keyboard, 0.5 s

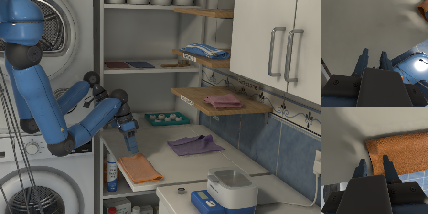R -94 627 1714, 27 96 -2, 37 -12 -92, 40. L -182 573 1911, 50 87 -4, -37 17 -91, 30. Base. Camera 677, 1 25 97, 100 -3 0

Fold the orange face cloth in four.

R> d1 f16 s2
